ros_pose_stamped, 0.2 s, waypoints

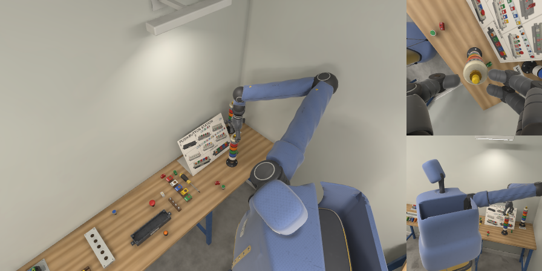R 243 -799 1114, 1 0 -100, 29 -96 0, 47, tips 0 -36 160, 15 33 161, -15 34 161. Base. Camera 220 346 2386, 14 -65 -75, -98 -19 -1
pose: {position: {x: 0.2425, y: -0.7988, z: 1.1140}, orientation: {x: 0.989, y: 0.148, z: 0.004, w: 0.002}}
gripper: {position: 0.0474}
thumb: {thumb_x: 0.0000, thumb_y: -0.0363, thumb_z: 0.1600}
index: {index_x: 0.0152, index_y: 0.0334, index_z: 0.1613}
middle: {middle_x: -0.0152, middle_y: 0.0339, middle_z: 0.1613}
base: {forward: 0.0000, left: 0.0000, turn_left: 0.000}

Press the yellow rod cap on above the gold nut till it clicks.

pose: {position: {x: 0.2426, y: -0.7989, z: 1.1142}, orientation: {x: 0.989, y: 0.148, z: 0.004, w: 0.001}}
gripper: {position: 0.0494}
thumb: {thumb_x: 0.0000, thumb_y: -0.0367, thumb_z: 0.1602}
index: {index_x: 0.0152, index_y: 0.0353, index_z: 0.1609}
middle: {middle_x: -0.0152, middle_y: 0.0345, middle_z: 0.1614}
base: {forward: -0.0001, left: 0.0000, turn_left: 0.000}
